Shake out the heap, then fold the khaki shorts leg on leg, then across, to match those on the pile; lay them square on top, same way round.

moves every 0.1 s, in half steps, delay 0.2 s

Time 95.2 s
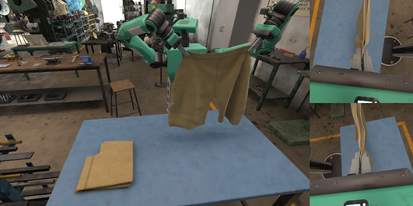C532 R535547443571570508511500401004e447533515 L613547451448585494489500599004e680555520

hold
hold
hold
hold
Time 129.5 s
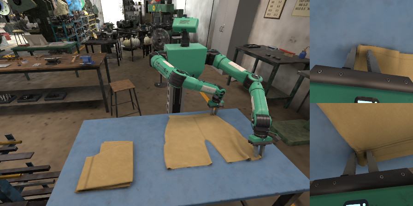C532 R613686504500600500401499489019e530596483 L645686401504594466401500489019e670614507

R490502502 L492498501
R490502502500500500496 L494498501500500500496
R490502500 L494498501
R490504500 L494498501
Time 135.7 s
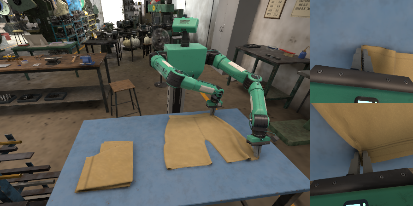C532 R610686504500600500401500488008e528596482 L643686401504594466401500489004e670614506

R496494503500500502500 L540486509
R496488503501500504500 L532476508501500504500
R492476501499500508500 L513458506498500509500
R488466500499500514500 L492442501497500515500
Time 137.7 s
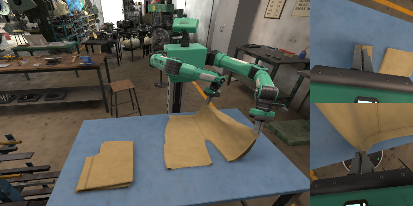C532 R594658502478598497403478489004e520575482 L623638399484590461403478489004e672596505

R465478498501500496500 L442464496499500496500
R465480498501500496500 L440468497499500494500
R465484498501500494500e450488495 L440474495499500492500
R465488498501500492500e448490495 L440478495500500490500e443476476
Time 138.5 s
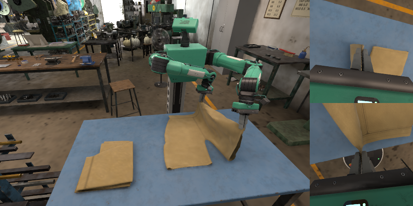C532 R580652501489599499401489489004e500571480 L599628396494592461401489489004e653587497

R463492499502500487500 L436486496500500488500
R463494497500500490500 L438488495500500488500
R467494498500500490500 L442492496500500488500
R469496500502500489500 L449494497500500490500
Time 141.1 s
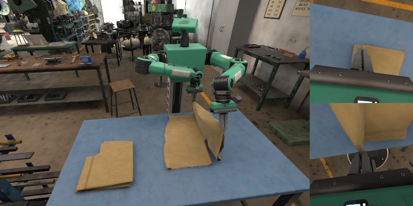C532 R567650499503600501401503489004e478573481 L578625394508592461401503489004e629582491

R527498513500494500500 L546498516500494500500 B504495487
R532498517500494500500 L552498519500494500500 B505494485
R536498518500494500500 L559498522500494500500 B505494483
R536498520500494498500 L565496522500492500500 B506493482
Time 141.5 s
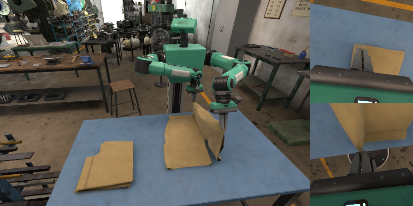C532 R567650499503600501401503489004e477573481 L578625394507592461401503489004e633582488

R541500521500492498500 L570498524502492500500 B506493480
R542498521500490500500 L574498525502492500500 B507492479
R545498522500490500500 L576498527500492500500 B507492477
R547498524500492500500e554500496 L582498527500490500500 B507491477
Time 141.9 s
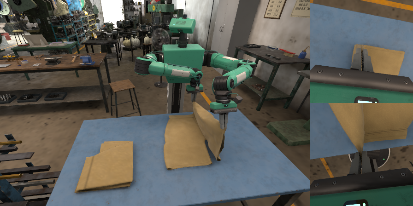C532 R567650499503600500401503489004e477573481 L577625394507592461401503489004e638582483

R547498524500492498500e550498497 L583498529500490498500 B507491476
R549498525500490498500 L585498531500490498500 B508491475
R549498523500490498500 L583498529500490500500 B508491475
R549500523500490500500 L582498527502490500500 B508491475
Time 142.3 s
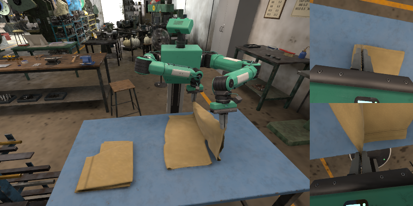C532 R567650499503600500401503489004e477573482 L578625394508592461401504489004e642582478

R549498525500490500500 L585498529502490500500 B508491475
R545498524500490498500 L581496530500490500500 B507491476
R545498524500490498500 L580496528500490500500 B507491477
R543498523500492500500 L574496527500492500500e556500528 B507492478
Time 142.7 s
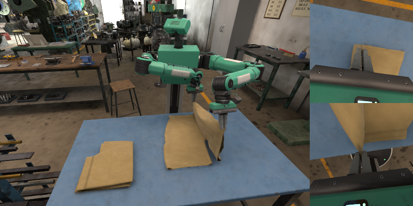C532 R567650499503600500401503489004e476574484 L577625394507592461401503489004e645583475

R541498521500492500500 L570498524500492500500e552496529 B507492479
R540498519500492500500 L569500522500492500500e548502526 B506492479
R534498518500494498500 L561498521502494498500e541506523 B506493482
R532496517500494498500 L553494521500494498500e537502522 B505494483
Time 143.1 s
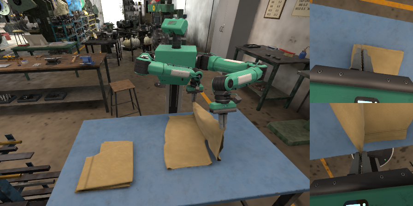C532 R567650499503600500401503489004e476575485 L577625394507592461401503489004e646583472

R530498517500494498500 L550498519500494500500 B505495485
R525498514500494500500 L543498514500494500500 B504496487
R520498510500496500500 L535496512 B504496490
R514498510 L526496509 B502497492
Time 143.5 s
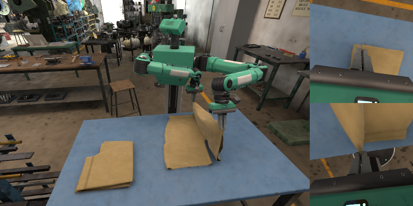C532 R567650499503600500401503489004e475575486 L576625394507592461401503489004e647583471

R508498509500498498500 L516496509500498500500 B502498494
R505498505 L510496508
R503498504 B501499499
hold
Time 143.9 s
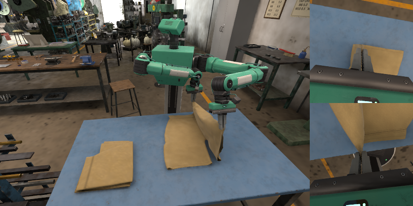C532 R566650499504600500401504490004e475576487 L576625394507592461401503490004e647583470

R498498502500500500500
hold
hold
hold
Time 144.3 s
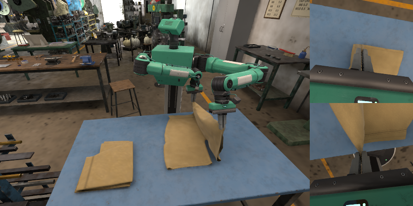C532 R566650498504600500401504490004e474576487 L576625393507592461401503490004e647583470

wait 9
R492500501499500496500 L486500503499500496500
R482502503501500494500 L474502501499500494500
R472504501502500489500 L455506498500500490500
R466506502502498487500 L444510496500498488500
R465508500502498487500 L440516497499498486500
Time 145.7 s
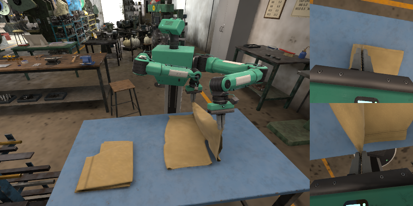C532 R564650498506600501401506490004e469577487 L573625393509592461401506490004e642583467

R465510500502500487500 L443518498499498486500
R467512500502500487500 L447520498499500486500
R469512500502500487500 L447522498498500488500
R469514500502500489500 L449528497498500488500
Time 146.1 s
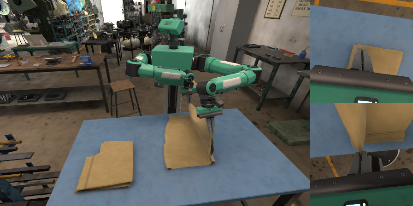C532 R557653498515599502402515489004e457581487 L561629392519590462402516489004e629583461

R469518500500500490500 L449530497500502488500
R470520502500500490500 L448534495500502490500
R471520499502500487500 L451534497500500490500
R472520501502500487500 L453538497498500490500
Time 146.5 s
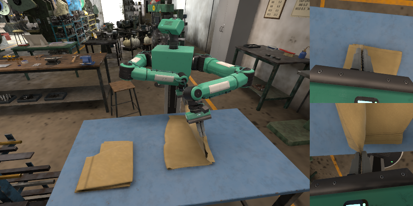C532 R551656497523597502403523489004e447586489 L550636391526589462403524489004e617585457

R473520499500500490500e452522513 L455536498498500490500
R476522500500500490500e460518514 L455538498500500490500
R475524498501500492500e458524514 L457538498500500490500
R474524501502500491500 L457544498498502490500
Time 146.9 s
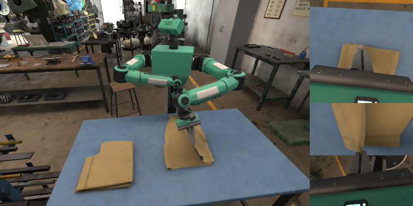C532 R546661496531595503405531489004e438591491 L541644390532586461405530489003e604588454

R476526500502500489500 L459544497498502490500
R478526500500500490500 L461546499501500492500
R480526500501500492500 L463546499501500492500
R480526502501500492500 L467546498499502492500
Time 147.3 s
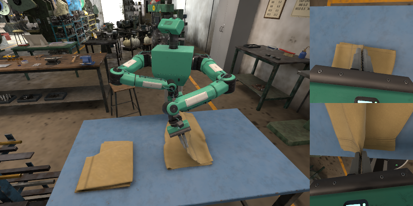C532 R541667496537593504408537490004e429597495 L532654389538584461408537490003e592593453

R480528502501500492500 L467548498499502492500
R482528501501500492500 L469548498499500492500
R484530501501500492500 L471552499499500492500
R486530501501500492500 L473552499499502492500
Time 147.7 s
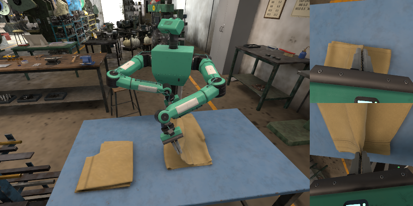C532 R536673496542591505410543490004e423603498 L525664388543582461410542490003e580599454

R486530501501500494500 L476552500499502492500
R488526500501500494500 L478546500497502494500
R488524500501500494500e480514514 L482542501497502494500
R492518501e486514511 L488532500
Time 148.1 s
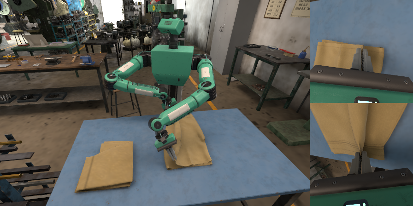C532 R533679495547588505412547490004e418609502 L519676387547579461412547490003e569607457

R496514501499500496500e491512508 L492522501499500496500
L498510500
R500502502
hold
